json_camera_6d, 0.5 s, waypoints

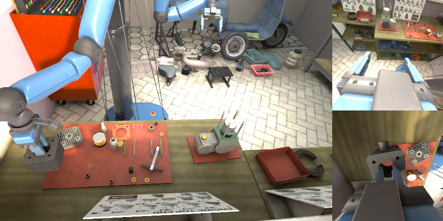R -430 129 683, -8 68 72, -19 -72 66, 27. L 255 -460 1132, -8 98 -18, -100 -8 -3, 94. Base. Camera 803, 8 -68 -72
{"right": {"position": [-0.430, 0.129, 0.683], "rotation": [-0.978, 0.087, -0.187, -0.191, -0.724, 0.663], "gripper": 0.027}, "left": {"position": [0.255, -0.460, 1.132], "rotation": [0.041, -0.178, -0.983, -0.996, -0.082, -0.027], "gripper": 0.094}, "base": [0.000, 0.000, 0.000]}

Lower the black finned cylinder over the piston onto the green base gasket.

{"right": {"position": [-0.425, 0.122, 0.679], "rotation": [-0.978, 0.083, -0.191, -0.192, -0.722, 0.664], "gripper": 0.037}, "left": {"position": [0.260, -0.460, 1.135], "rotation": [0.045, -0.181, -0.983, -0.996, -0.084, -0.030], "gripper": 0.094}, "base": [0.001, 0.001, 0.001]}
